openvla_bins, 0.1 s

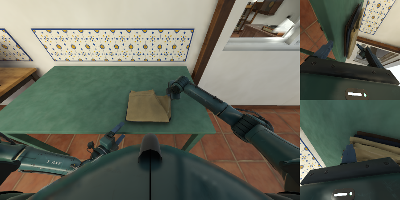R 133 -37 702, -10 20 97, 14 97 -19, 0. L -152 168 557, 46 -49 74, 12 -80 -59, 99. Base. Head 0 48. Camera 1382, 0 -67 -74

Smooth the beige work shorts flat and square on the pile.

128 129 129 128 128 128 0 128 128 128 128 128 128 229 128 128 128 128 128
